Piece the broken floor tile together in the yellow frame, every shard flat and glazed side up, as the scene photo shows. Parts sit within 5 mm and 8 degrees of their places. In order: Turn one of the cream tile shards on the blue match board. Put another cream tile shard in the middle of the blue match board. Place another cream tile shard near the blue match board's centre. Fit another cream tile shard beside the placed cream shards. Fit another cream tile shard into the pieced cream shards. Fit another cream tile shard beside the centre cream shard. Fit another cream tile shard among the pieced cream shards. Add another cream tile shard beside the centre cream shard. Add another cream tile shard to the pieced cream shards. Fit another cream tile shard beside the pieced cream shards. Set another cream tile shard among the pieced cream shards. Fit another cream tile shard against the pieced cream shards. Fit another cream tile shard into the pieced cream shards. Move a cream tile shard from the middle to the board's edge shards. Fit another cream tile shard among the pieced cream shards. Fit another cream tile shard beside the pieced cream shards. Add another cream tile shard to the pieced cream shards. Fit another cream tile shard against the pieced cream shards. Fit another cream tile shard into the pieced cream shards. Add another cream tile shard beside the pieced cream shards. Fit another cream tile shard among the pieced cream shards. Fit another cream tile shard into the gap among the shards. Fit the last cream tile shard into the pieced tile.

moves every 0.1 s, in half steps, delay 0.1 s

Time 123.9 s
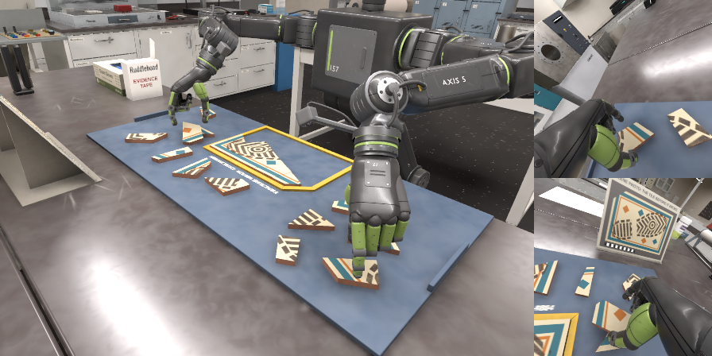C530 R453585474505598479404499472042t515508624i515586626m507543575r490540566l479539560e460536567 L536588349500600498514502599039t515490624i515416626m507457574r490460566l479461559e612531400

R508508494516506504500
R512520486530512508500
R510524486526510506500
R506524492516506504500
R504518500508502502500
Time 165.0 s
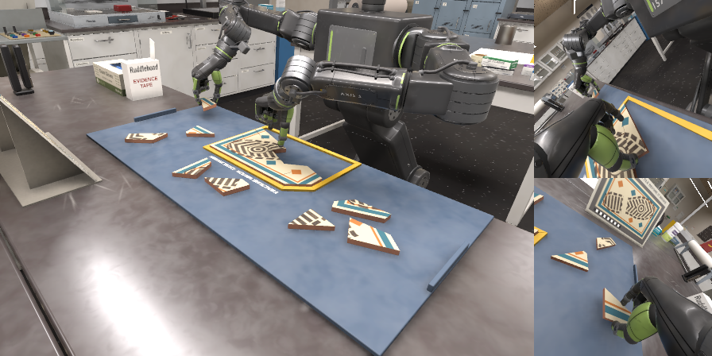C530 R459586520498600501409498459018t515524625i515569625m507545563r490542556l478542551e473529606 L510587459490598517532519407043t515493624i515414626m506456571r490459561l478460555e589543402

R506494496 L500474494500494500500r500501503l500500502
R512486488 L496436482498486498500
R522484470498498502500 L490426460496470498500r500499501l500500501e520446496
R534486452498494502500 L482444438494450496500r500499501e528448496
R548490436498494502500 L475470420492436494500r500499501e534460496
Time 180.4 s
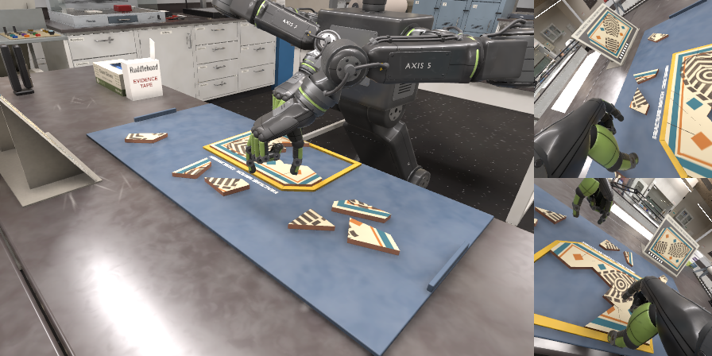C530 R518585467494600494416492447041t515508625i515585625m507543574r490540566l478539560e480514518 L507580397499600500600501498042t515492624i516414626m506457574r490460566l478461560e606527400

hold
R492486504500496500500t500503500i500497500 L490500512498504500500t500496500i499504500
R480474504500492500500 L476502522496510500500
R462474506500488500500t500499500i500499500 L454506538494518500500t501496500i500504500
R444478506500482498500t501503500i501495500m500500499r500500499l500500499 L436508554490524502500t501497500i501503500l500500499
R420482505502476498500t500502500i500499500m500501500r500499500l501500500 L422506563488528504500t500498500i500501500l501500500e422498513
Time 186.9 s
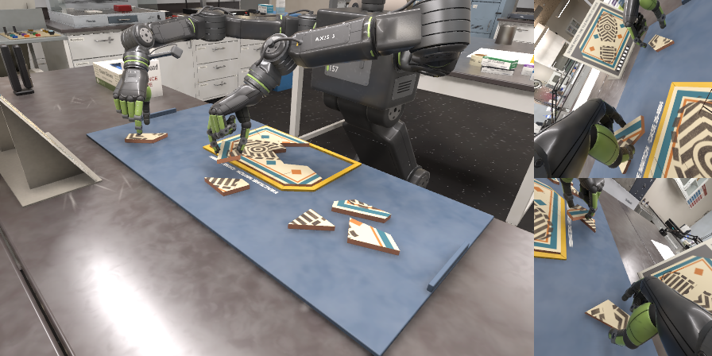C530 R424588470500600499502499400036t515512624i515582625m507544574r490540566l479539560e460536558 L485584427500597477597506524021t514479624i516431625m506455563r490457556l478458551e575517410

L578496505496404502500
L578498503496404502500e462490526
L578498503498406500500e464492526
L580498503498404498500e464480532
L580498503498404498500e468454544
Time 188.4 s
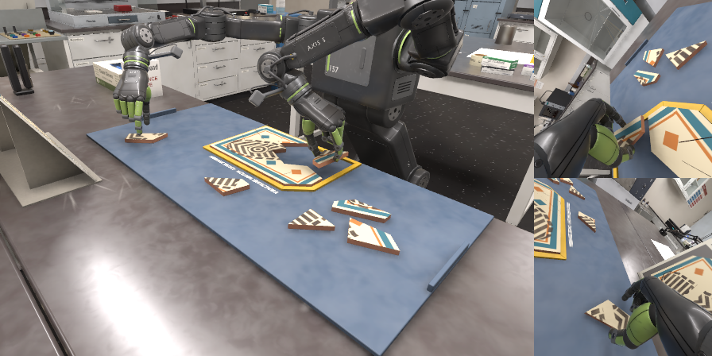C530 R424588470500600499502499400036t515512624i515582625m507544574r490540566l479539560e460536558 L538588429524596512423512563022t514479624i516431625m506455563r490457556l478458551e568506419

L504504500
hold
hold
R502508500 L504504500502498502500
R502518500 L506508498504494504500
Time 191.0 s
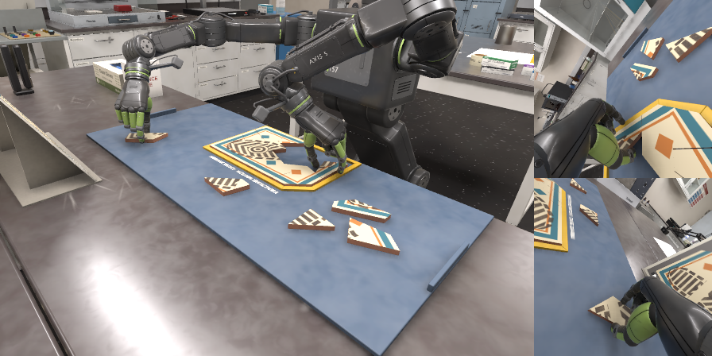C530 R424594470500600499502499400022t515521624i515571625m507544570r490540562l479539556e460540558 L539594428522596516420509559029t515484625i516423626m506457572r490458562l478460556e569510417

R504494500m500500497r500500497l500500498 L506498498r500500502
R504490500 L510498496m500500501r500500502l501500501
R504482502m500500497r500501497l500500498 L510500496
R502478502 Lr500501501l501501501
R502476500m500500497l500501499 L504498500r500501501
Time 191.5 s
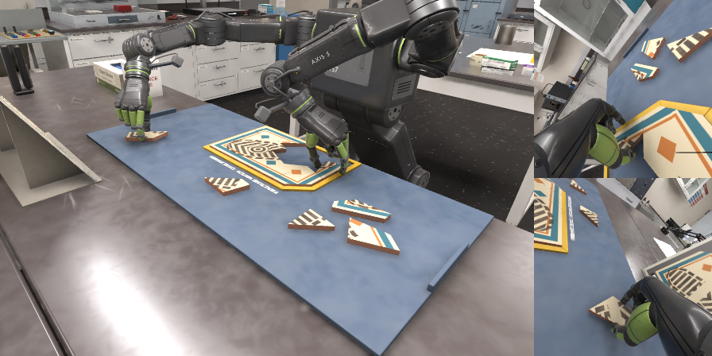C530 R424593470500600499502499400022t515521624i516571625m507544566r490540558l479539553e460539558 L540594427522596516420509559029t515483625i516423626m506456574r490459565l478460558e570510416

R504476500 L504496500t501500500
R504478500m500501499r499501499l500501499 L502488500l500501501
R502480500 L500480502
R502486500 L500472502
R504490500r500502499l500501500 L502468502
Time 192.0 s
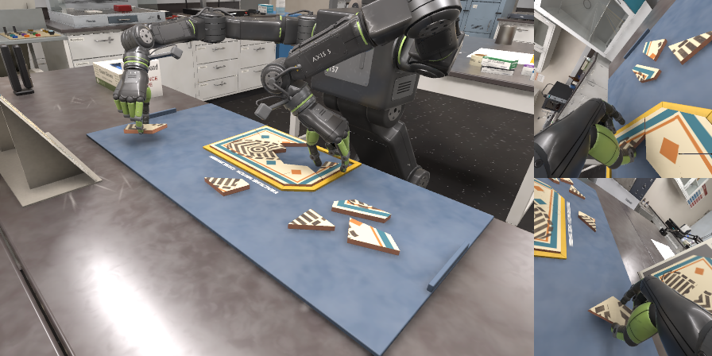C530 R424588470500600499502499400023t515521624i516571625m507545563r490541556l478541551e460537558 L540592428522596516420509559029t515484625i516423626m506456574r490460566l479461560e570509416

L502478502
L502492500
hold
hold
R510492498500502500500 L506460492500504500500
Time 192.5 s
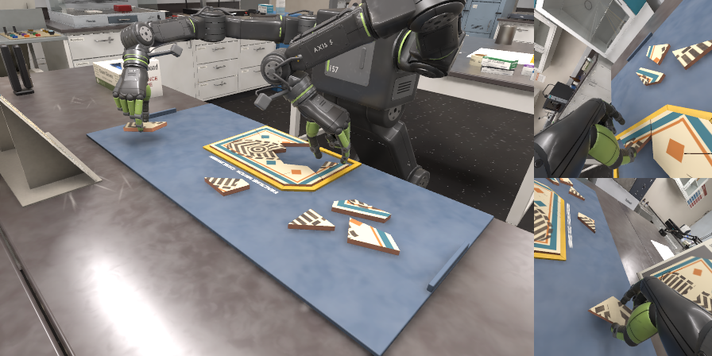C530 R424587470500600499502499400023t515521624i516571625m507545563r490543556l478542551e460536558 L540588428522596516420509559029t515484625i516423626m506456574r490460566l478461560e571507417

R522484496500506500500 L510422480498510502500
R542482492498514502500 L518424462498520504500e548458500
R562486486496520502500 L524444444498530506500
R582490479496528500500e504462520 L529464424496540508500
R596492473494534500500e506452510 L533482410496548510500
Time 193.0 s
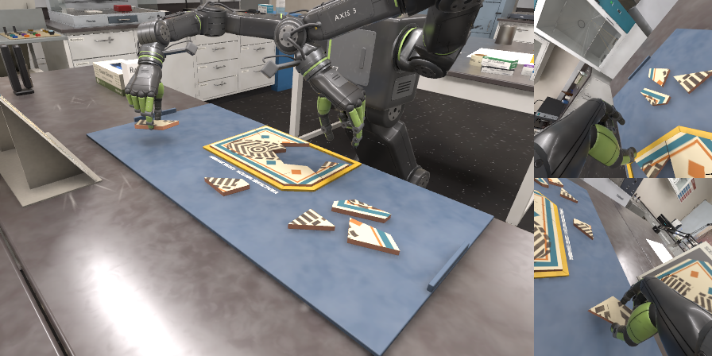C530 R434584467499600497489497401023t515521624i516571625m507545563r490543556l478542551e460533563 L543572417521597510432507573029t515484625i516423626m506456574r490460566l478461560e582498416

R602494473494536500500 L533492410496546510500
R602496473494536500500e504478484 L531498416496542510500
R604498473494536500500e498514470 L529500416498544510500
R612498471494542502500e500516444 L529500410500548512500e608552475
R618498469494546502500e509498416 L531500404500550512500e618584473
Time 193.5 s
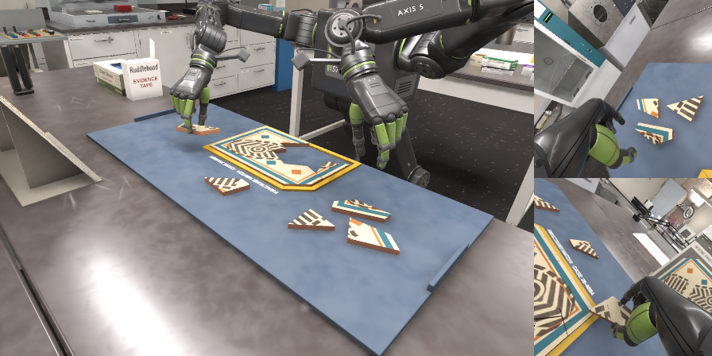C530 R462584459496600493457492410023t515521624i516571625m507545563r490543556l478542551e461526561 L551571392513599501469503595029t515484625i516423626m506456574r490460566l478461560e608501409

R624498465494546504500e521490390 L535504398502552512500e616600481
R626498465494546504500e537488368 L533512404502548512500e596598493
R624498467494546504500e555492358 L527518420502540510500
R620500471494546504500e573496356 L520526440500532508500
R612504473496542504500 L510534464500522506500
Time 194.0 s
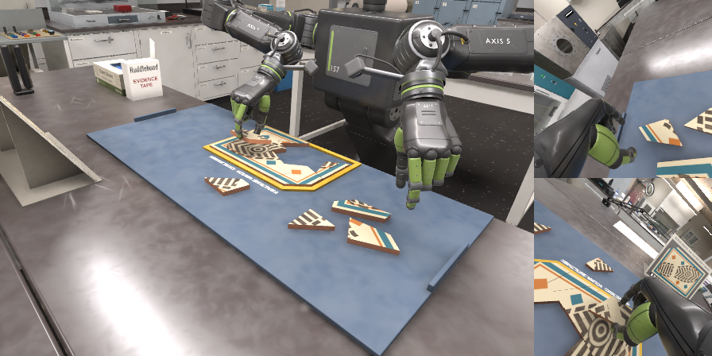C530 R496583449488599490423484438023t515521624i516571625m507545563r490543556l478542551e469524530 L559574366503600500512500599029t515484625i515423626m506456574r490460566l478461560e635524405

R596508477498536504500 L504530484500512504500
R578510483498528504500e571546414 L502514496
R556514488498520502500t502514498 L500502502
R536520494500514500500
R520518498500508502500
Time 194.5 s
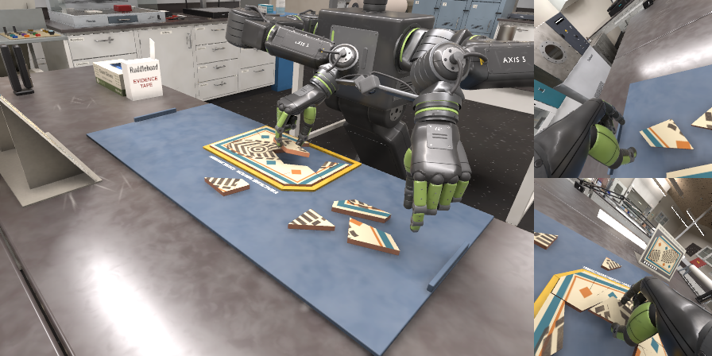C530 R518587443482598492410480462023t515521624i516571625m507545563r490543556l478542551e489531504 L560580362500600499519500598029t515484625i516423626m506456574r490460566l478461560e639528406

hold
hold
hold
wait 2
R498498504 L498496504
L498496506
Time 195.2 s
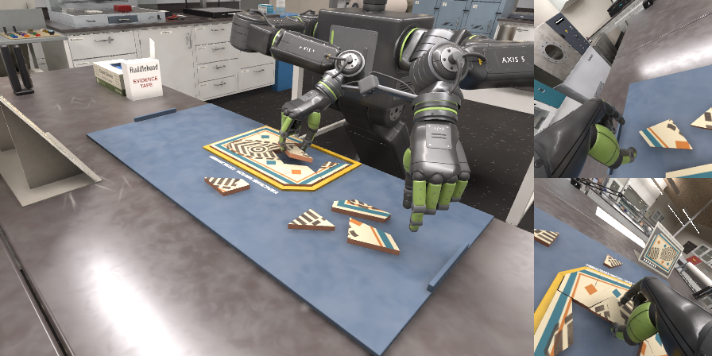C530 R519589442481598492409479464023t516521625i516571625m507545563r490543556l478542551e492533501 L560580363500600499519501598029t515484625i516423626m506456574r490460566l478461560e639528406

hold
R500498504
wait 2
R496500502500502500500
R494504502
R496510502
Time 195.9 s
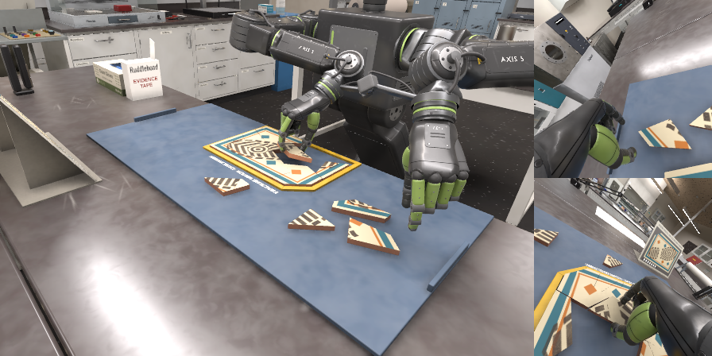C530 R519589443481598492409479464023t516521625i516571625m507545563r490543556l478542551e491533501 L560580363500600499519501598029t515484625i516423626m506456574r490460566l478461560e639528406

R498512502e498520500
R500510502500500500500e500526498
R500508504e498526500
R496504502e496516502
R492502502e498504502
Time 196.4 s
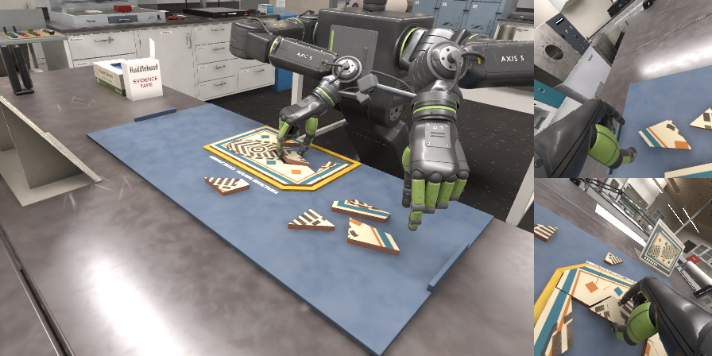C530 R518592443481598493409480464023t516521625i516571625m507545563r490543556l478542551e491538501 L559579363500600499519501598029t515484625i516423626m506456574r490460566l478461560e639528406

R492496502
hold
hold
R502498502
hold
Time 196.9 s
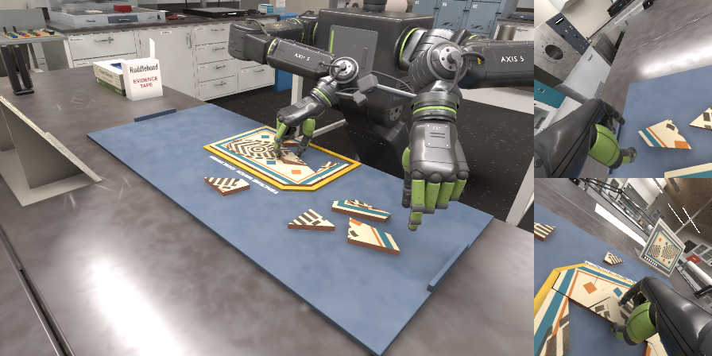C530 R517593442481598493409480464023t516521625i516571625m507545563r490543556l478542551e490539502 L560580363500600499519501598029t515484625i516423626m506456574r490460566l478461560e639528406

hold
Rt500508499i500492499
Rt500501500i500499500
Rt500498500i500502500
Rt500496500i501504500
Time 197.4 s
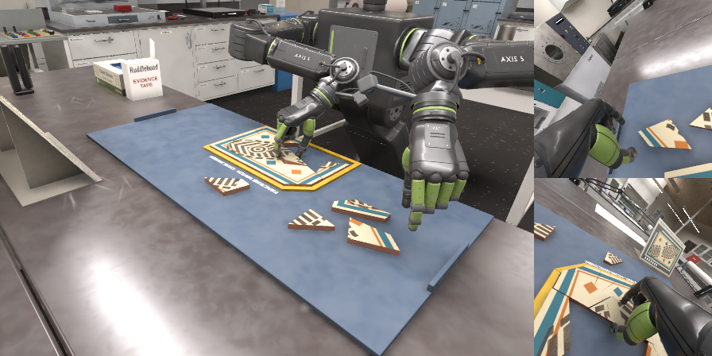C530 R517593442481598493409480464024t516520625i515572626m507545563r490543556l478542551e490539502 L560580363500600499519501598029t515484625i516423626m506456574r490460566l478461560e639528406

Rt500495500i500504500
Ri500503500
hold
Rt500498500
hold
Rt500498500
R498500502
R494500500
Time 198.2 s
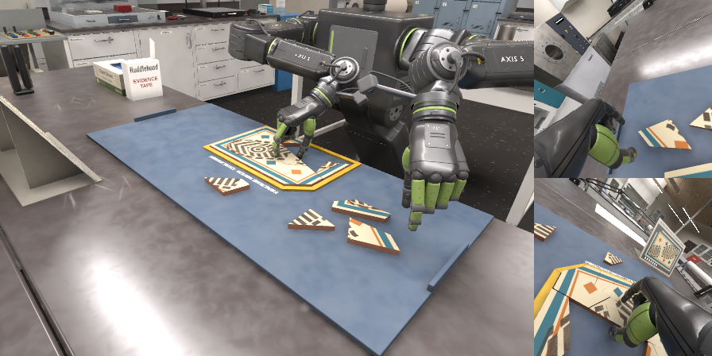C530 R517592442481598493409480464031t516515625i515577625m507545563r490543556l478542551e490539502 L560580363500600499519501598029t515484625i516423626m506456574r490460566l478461560e639528406

R492500500
R494500500500500500500
Rt501501500
hold
R500496504
R502486504
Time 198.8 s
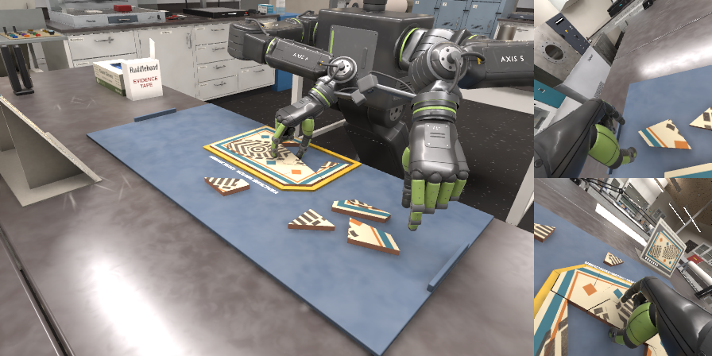C530 R516592442482598493409480464033t516513625i515577625m507545563r490543556l478542551e489538502 L559580363500600499519501598029t515484625i516423626m506456574r490460566l478461560e639528406

R502476504t500501500m500499502r500499502l500499501
R502468504t499502500m500499506r500498504l501498503
R500472504i500501500r500497505l501497504
R500484504m500500506r500499506l501499505
Rm499500505
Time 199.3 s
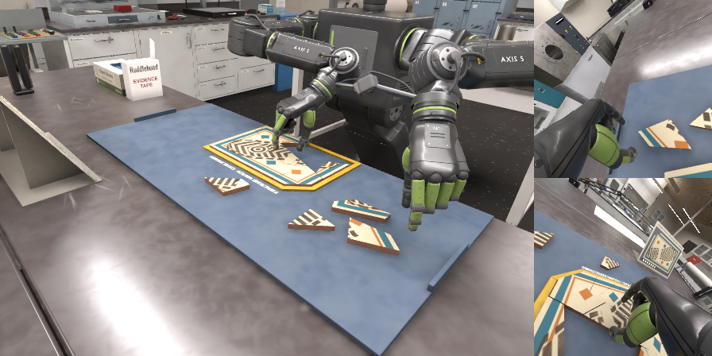C530 R516587442481598493409480464031t516515625i515577625m507544567r490541559l478540553e489536502 L560580363500600499519501598029t515484625i516423626m506456574r490460566l478461560e639528406

Rm499500504r500500504l500500503
Rm500500503
R498482506r500500502l500500502 L496500506500504500500t500508500i500492500
R490452512500496500500r500500501e490466512 L484508512500514500500
R478436522500492498500e476438530 L470520520498524500500
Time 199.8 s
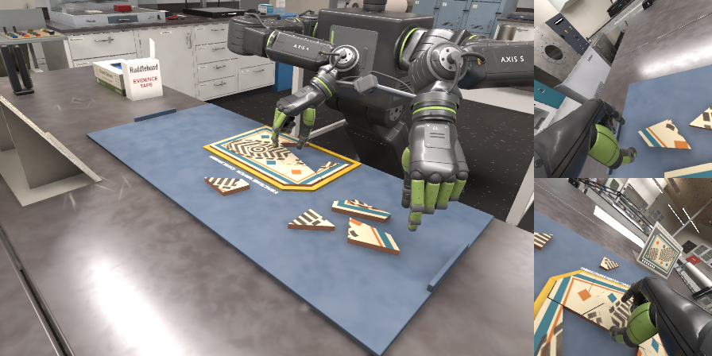C530 R516585442481598493409480464030t515515625i515578625m506544574r490540565l478539559e489535503 L559580363500600500520500598032t515485625i515421626m506456574r490460566l478461560e639528406

R462440534502486496500e464422552 L458528526498534500500
R446454546502480496500e447432576 L456530528498536500500
R430468560504474494500e431462602 L464526524498530502500e490514494
R420482569504470492500e423490621 L476514516500520502500e494514498
R413490575504468492500 L490506508
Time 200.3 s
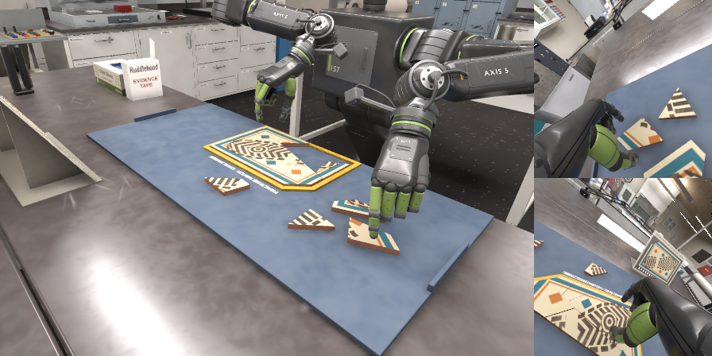C530 R506572450485598492414483452030t515515625i515578625m506544574r490540566l478539560e476519521 L550587368500600498545502589040t515491625i515416626m506456574r490460566l478461560e636529405

R411494575504468494500e439530646
R409498577506468494500
R409498577506468494500 L502496502
R409498575506468496500
R411500573506466496500
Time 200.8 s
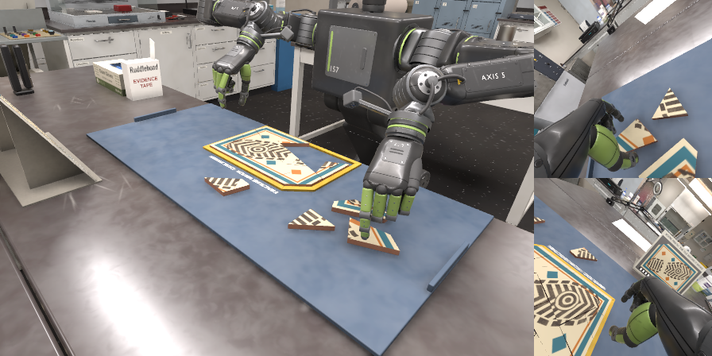C530 R480571473495600494434492426030t515515625i515578625m506544574r490540566l478539560e461526562 L548588369499600499550502587040t515491625i515416626m506456574r490460566l478461560e636530405

R416504571508468496500e515518608
R424510565506472498500
R438518552504478498500
R454526538504484498500
R470534526504488500500
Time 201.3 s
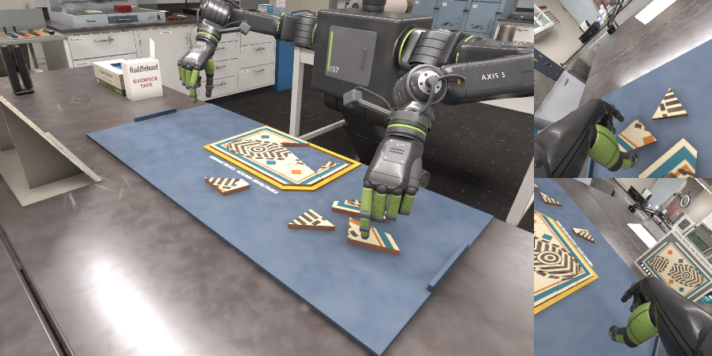C530 R458574491500600498456498410030t515515625i515578625m506544574r490540566l478539560e465532590 L548588369499600498550502587040t515491625i515416626m506456574r490460566l478461560e636530405

R484530516
R496514508500498500500
hold
R502498502
hold
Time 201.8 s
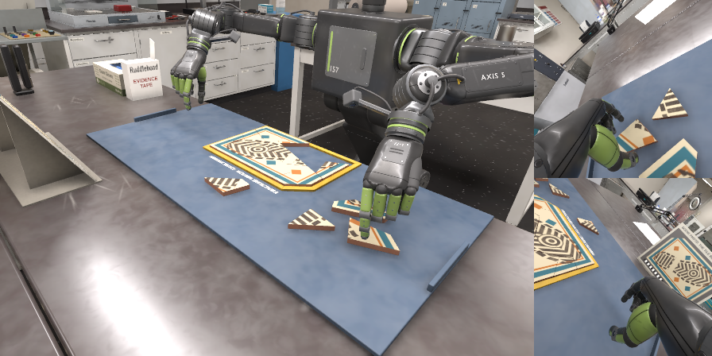C530 R454580494500600500462500408030t515515625i515578625m506544574r490540566l478539560e466535593 L548588369499600498550502587040t515491625i515416626m506456574r490460566l478461560e636530405

hold
hold
R502500500
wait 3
L502508502
L502518500
